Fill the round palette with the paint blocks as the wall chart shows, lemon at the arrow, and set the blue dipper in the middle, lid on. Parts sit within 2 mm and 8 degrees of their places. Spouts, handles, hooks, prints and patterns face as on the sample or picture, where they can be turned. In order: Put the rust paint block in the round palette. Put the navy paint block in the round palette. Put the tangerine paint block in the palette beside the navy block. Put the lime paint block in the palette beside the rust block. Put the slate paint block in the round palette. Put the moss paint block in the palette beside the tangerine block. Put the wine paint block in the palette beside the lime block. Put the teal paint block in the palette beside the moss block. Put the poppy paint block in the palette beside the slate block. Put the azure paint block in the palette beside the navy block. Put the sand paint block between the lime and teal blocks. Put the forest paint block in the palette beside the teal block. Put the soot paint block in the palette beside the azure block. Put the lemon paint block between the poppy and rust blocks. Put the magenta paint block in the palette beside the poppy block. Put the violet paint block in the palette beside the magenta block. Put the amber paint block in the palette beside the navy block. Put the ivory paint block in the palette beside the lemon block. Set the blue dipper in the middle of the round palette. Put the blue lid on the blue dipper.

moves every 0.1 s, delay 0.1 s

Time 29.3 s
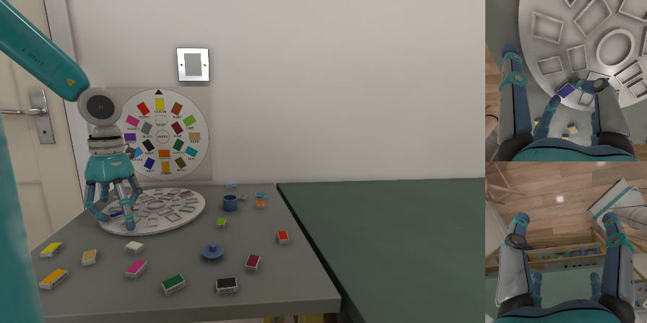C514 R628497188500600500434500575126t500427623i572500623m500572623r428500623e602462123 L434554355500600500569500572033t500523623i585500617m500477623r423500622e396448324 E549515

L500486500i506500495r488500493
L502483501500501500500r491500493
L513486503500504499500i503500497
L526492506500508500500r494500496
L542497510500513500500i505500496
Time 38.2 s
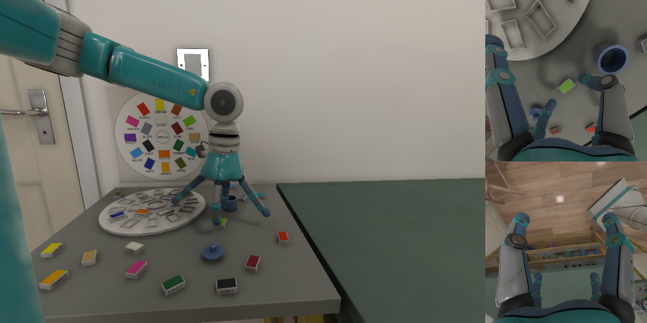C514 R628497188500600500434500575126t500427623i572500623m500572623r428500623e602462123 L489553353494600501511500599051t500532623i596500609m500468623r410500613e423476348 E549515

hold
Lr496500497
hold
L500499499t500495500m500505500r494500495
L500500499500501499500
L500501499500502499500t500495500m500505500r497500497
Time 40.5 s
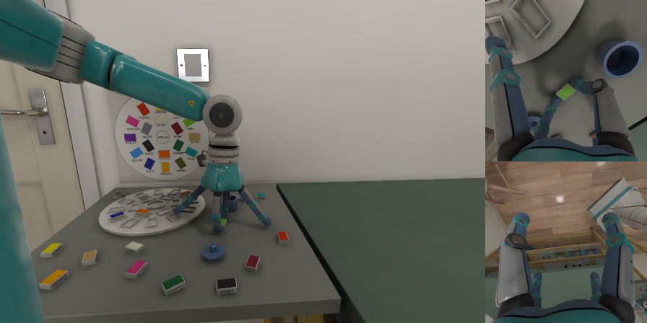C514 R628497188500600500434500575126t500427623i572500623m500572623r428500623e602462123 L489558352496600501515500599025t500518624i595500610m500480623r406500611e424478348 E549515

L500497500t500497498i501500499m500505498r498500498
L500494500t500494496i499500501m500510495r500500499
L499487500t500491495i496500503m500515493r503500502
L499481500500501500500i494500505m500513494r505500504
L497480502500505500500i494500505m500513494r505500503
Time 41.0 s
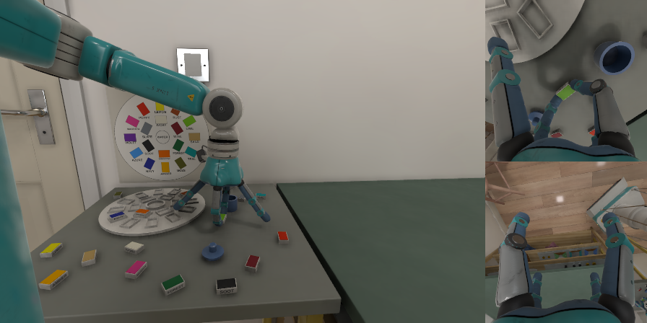C514 R628497188500600500434500575126t500427623i572500623m500572623r428500623e602462123 L489552352495600501517500599022t500518623i591500613m500482623r412500615e423475348 E549515

L494483506500509500500i495500504r503500502
L489489512500516499500i496500503r502500501
L485494517500523499500
L482498520499528499500
L480499521499530499500
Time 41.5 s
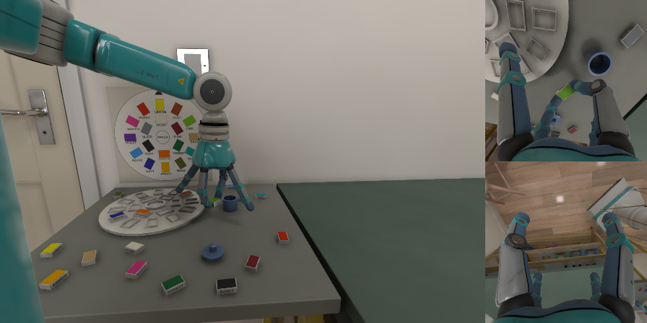C514 R628497188500600500434500575126t500427623i572500623m500572623r428500623e602462123 L483548359497600502548500588022t500518623i586500617m500482623r419500620e417471345 E549515

L480499522499531499500i499500501r497500498
L480499522499531499500
L480500522499531499500
L481500522499530499500
L483502519499526499500
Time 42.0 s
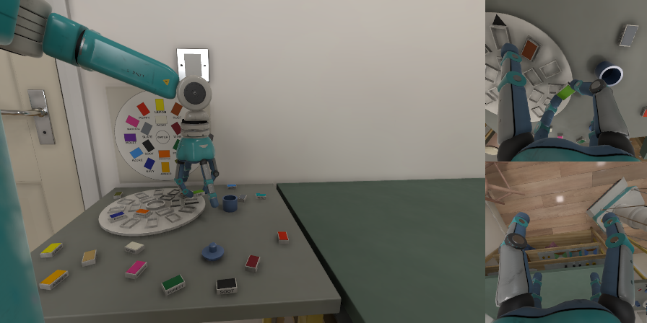C514 R628497188500600500434500575126t500427623i572500623m500572623r428500623e602462123 L471549373500600501590500543022t500518623i585500618m500482623r419500620e411468342 E549515

L487504515500521499500
L492506509500514500500
L496506504500507500500
L498504501
L499502499
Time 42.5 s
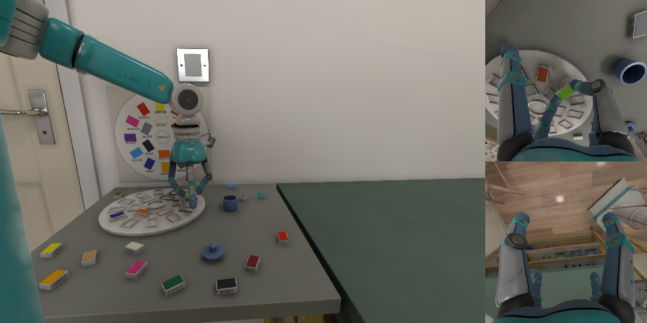C514 R628497188500600500434500575126t500427623i572500623m500572623r428500623e602462123 L468552376501600501596499527022t500518623i585500618m500482623r419500620e411469342 E549515

hold
hold
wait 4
L500500500501501500500
L500502499
L500504499501500501500
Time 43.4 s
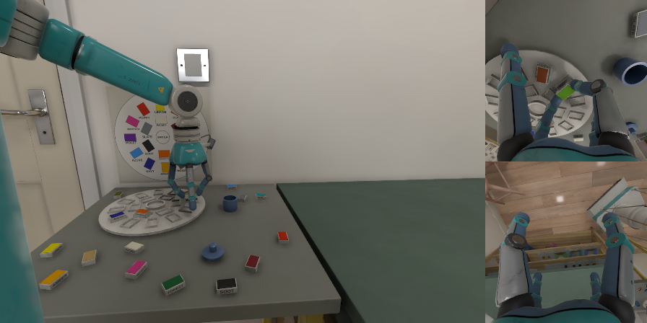C514 R628497188500600500434500575126t500427623i572500623m500572623r428500623e602462123 L468553376501600502596499526022t500518623i585500618m500482623r418500620e411469342 E549515

L500504500501500501500
L500504500
L499503499
hold
hold
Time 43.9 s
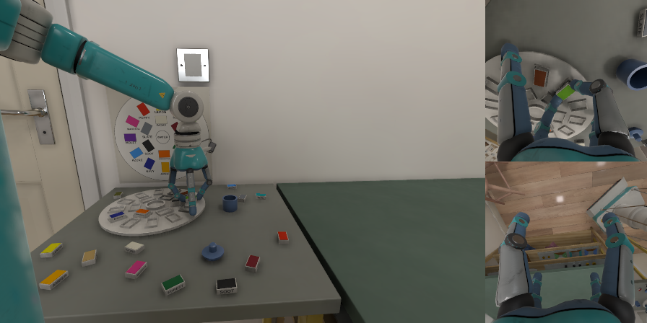C514 R628497188500600500434500575126t500427623i572500623m500572623r428500623e602462123 L468555376500600502596499526022t500517623i585500618m500482623r418500620e411470342 E549515

Lt500493497m500510495r498500499
L500498500t500498499m500503499r499500500
Lt500501500m500499500
L500499500t500502500m500498500
Lt500503500m500497500
Lt500504500m500496500r501500501
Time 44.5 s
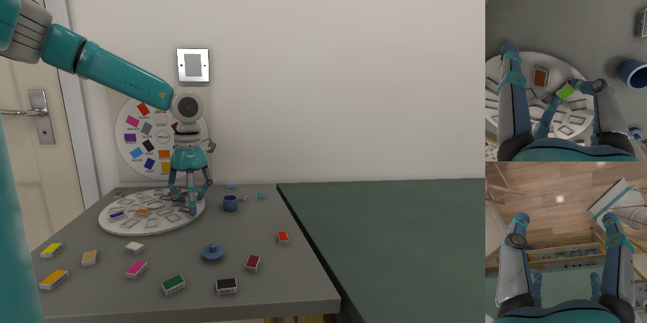C514 R628497188500600500434500575126t500427623i572500623m500572623r428500623e602462123 L468555376500600502596499526028t500520623i585500618m500479623r418500619e411470342 E549515

L500496500t500507500i505500496m500494500r493500496
L500492500i508500494r491500494
L500486500i509500493m500496500r491500493
L502483500500501500500i507500494r495500496
L511486502500506500500i505500496r495500496
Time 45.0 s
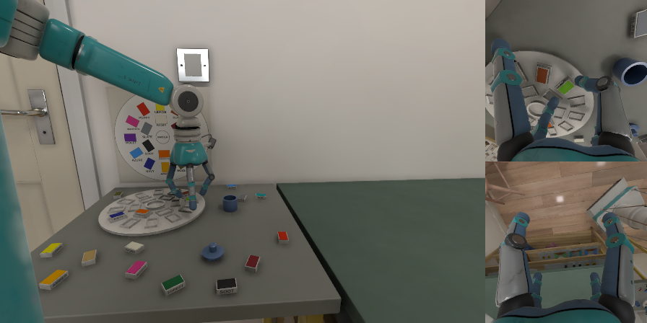C514 R628497188500600500434500575126t500427623i572500623m500572623r428500623e602462123 L469550376500600502597499526040t500527623i593500611m500474623r410500613e411468342 E549515

L523492505500511500500r494500495e517505509
L540497510499518500500
L552499512498524500500
L553502512499525500500i502500498
L546505510499522500500
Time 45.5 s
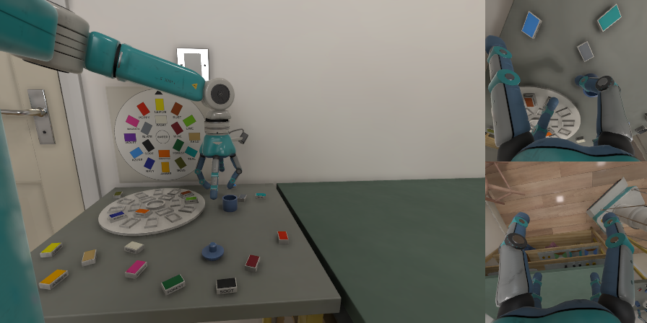C514 R628497188500600500434500575126t500427623i572500623m500572623r428500623e602462123 L493549382500600500599500486040t500527623i595500610m500473623r404500609e428476349 E549515

L530508506500514500500
L515510503500507499500i502500498
L504507501500503499500
L500503500
hold
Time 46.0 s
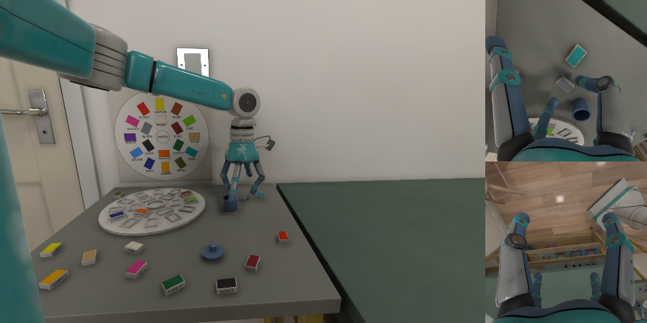C514 R628497188500600500434500575126t500427623i572500623m500572623r428500623e602462123 L500553383501600500597499476040t500527623i595500610m500473623r404500609e437481351 E549515

hold
L499499500
hold
Lt500496500i502500498m500504500
L500500500t500495500m500505500
L500503500m500505500
L500507500t500495500m500505500
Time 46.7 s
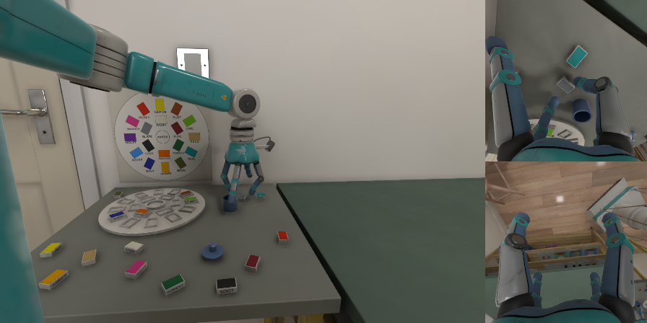C514 R628497188500600500434500575126t500427623i572500623m500572623r428500623e602462123 L500554384501600500597499476032t500523623i594500610m500477623r404500609e437482351 E549515

L500509500t500495500i502500498m500505500
L500507500t500495500m500505500
L499504499t500495500m500505500
Lt500495500m500505500
L499500499500499500500t500495500m500505500
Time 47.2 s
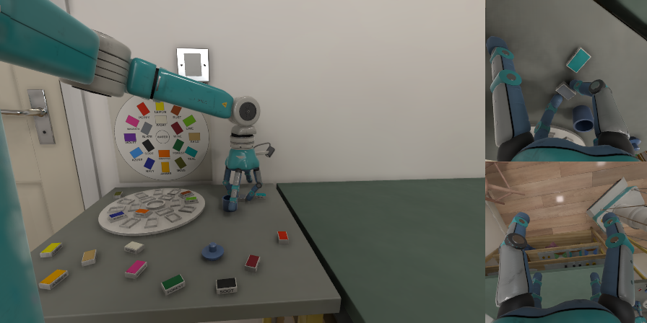C514 R628497188500600500434500575126t500427623i572500623m500572623r428500623e602462123 L500558384501600500597499476017t500515623i594500611m500484623r404500609e437484351 E549515

Lt500495500m500505500
L500499500500500500500t500495500m500505500
L500497500t500497498i502500498m500505497
L500494499t500494496i500500499m500510494r502500501
L499485499t500492494i497500503m500514491r505500504
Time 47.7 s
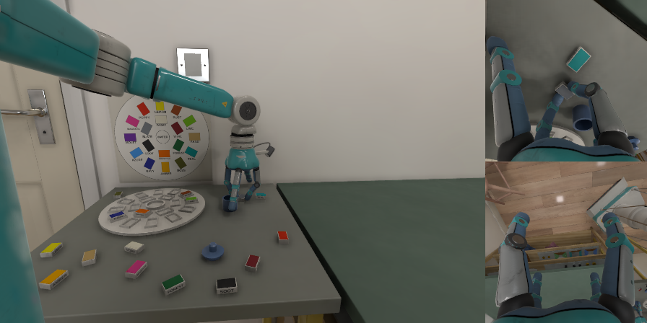C514 R628497188500600500434500575126t500427623i572500623m500572623r428500623e602462123 L500556384501600500597499477013t500512623i593500612m500486623r406500610e437483351 E549515

L497478499500501500500i495500504m500513493r507500506
L489479499500503500500t500491495i495500504m500512494r506500504
L477484498500506500500i495500503r504500503
L459491496500510500500i496500503
L446496495500514500500i497500502r504500503
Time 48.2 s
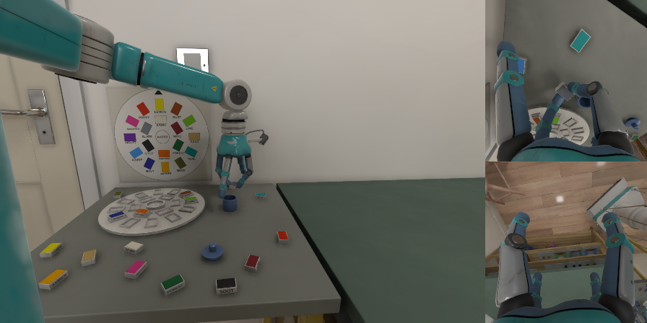C515 R630500193500600500434500575126t500427623i572500623m500572623r428500623e603465128 L491552388501600500595500468012t500512622i586500617m500487622r413500616e429480354 E549515

L438498494500516500500i496500503r502500501
L436498494500517500500i498500501
L435499494500517500500
L436500494499517500500
L444502494499515500500
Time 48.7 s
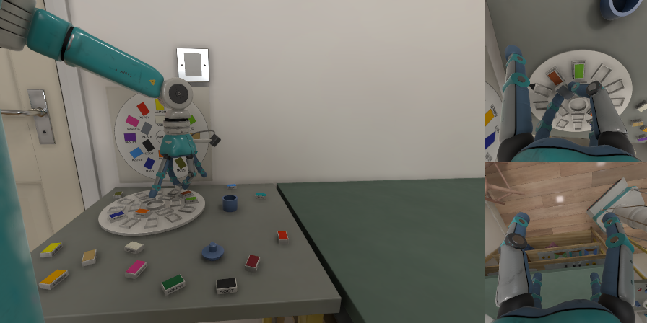C514 R628497188500600500434500575126t500427623i572500623m500572623r428500623e602462123 L452549379501600500578499438012t500512622i580500620m500487622r419500620e405463337 E549515

L453504495500512500500
L469505497500508500500
L484506499
L494505500500502501500
L499503500
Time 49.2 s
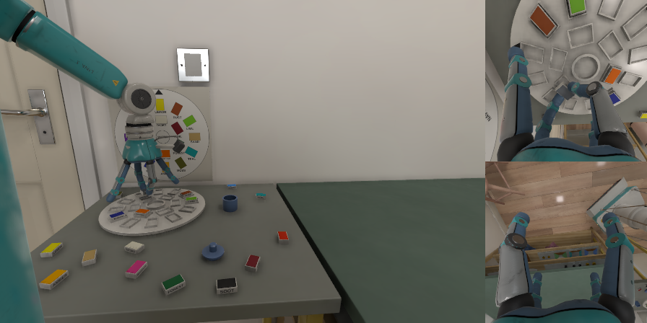C514 R628497188500600500434500575126t500427623i572500623m500572623r428500623e602462123 L440552378500600500571500430012t500512622i580500621m500487622r419500620e400458332 E549515

L500500500500500500500
hold
hold
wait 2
L500499500500499500500
L500500500500497500500
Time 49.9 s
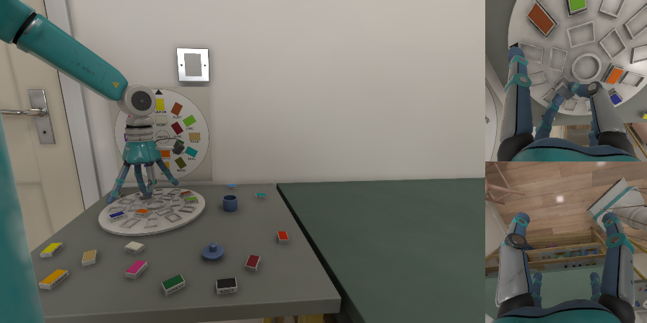C514 R628497188500600500434500575126t500427623i572500623m500572623r428500623e602462123 L440552378500600500572500430012t500512622i580500621m500487622r419500620e400458333 E549515

L500502500500497500500
L499504500500497500500
L499505500
L500505499
L500503499
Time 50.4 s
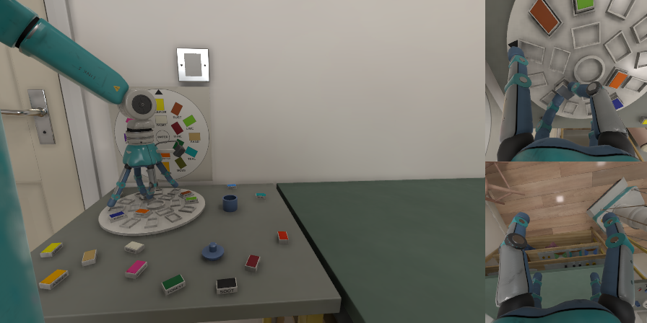C514 R628497188500600500434500575126t500427623i572500623m500572623r428500623e602462123 L440555378500600500575500434012t500512622i580500621m500487622r419500620e401460333 E549515

hold
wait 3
L499500500
L499501500
hold
hold
